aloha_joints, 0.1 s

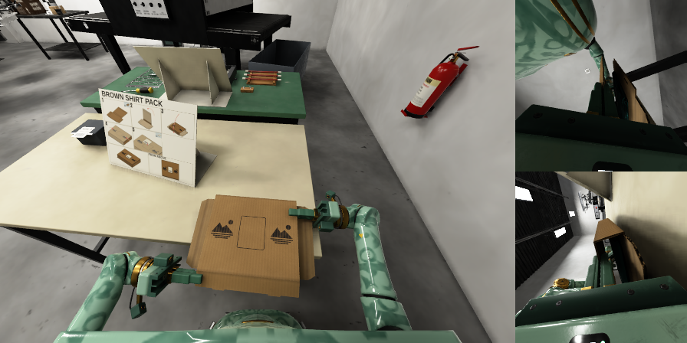R joints 8 3 10 93 132 -117 -144, 403 -107 867, 9 100 0, 12 -1 -99, 2. L joints -16 20 5 104 148 -116 -6, 239 151 839, -9 -100 0, 58 -5 -81, 2. Torso joints 312. Base. Head 0 49. Camera 154 0 1345, 66 0 -75, 0 -100 0
[-0.279, 0.351, 0.079, 1.822, 2.586, -2.025, -0.111, 0.02, 0.146, 0.045, 0.182, 1.615, 2.306, -2.045, -2.515, 0.02, 0.312, 0.000, 0.000, 0.000, -0.001, 0.852]

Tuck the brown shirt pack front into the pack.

[-0.259, 0.281, 0.131, 1.808, 2.594, -2.130, -0.289, 0.00, 0.146, 0.043, 0.181, 1.617, 2.299, -2.046, -2.515, 0.00, 0.312, 0.000, 0.000, 0.000, -0.002, 0.852]
